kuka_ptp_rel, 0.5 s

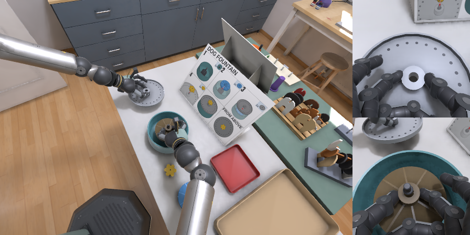R joints 26 12 -38 82 -49 -28 118, 568 98 873, 30 71 -64, 92 -40 -1, 26, tips 0 -26 145, 23 50 147, 0 18 149, -23 -22 98. L joints 39 66 -75 92 -8 -13 165, 620 362 854, 70 -23 -67, -31 -95 0, 28, tips 0 27 145, 23 -49 147, 0 -19 150, -23 22 97. Torso joints 825. Camera 338 -128 1522, 39 33 -86, 75 -65 9

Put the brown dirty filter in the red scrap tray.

R: PTP_REL {A1 3.28, A2 0.98, A3 2.49, A4 8.66, A5 -8.92, A6 -4.45, A7 11.87}
R: GRIP(11.2)
L: GRIP(13.8)
